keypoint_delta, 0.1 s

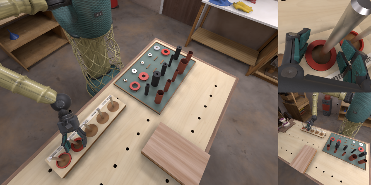R -288 740 123, 23 68 -70, -95 0 -31, 70. Base. Camera 1697, 3 86 51, 100 -4 0

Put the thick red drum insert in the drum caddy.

R500501500514499505485499496 B500500500
